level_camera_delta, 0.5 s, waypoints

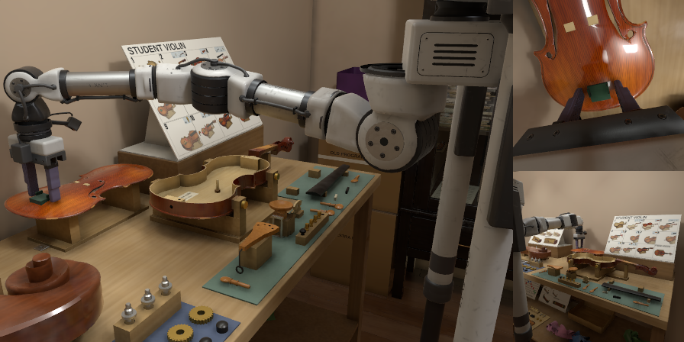R -443 360 904, 0 100 0, 88 0 -48, 55. Base. Camera 464, 0 33 95, 100 0 0

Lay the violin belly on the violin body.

R500500500499499500445 B500500500
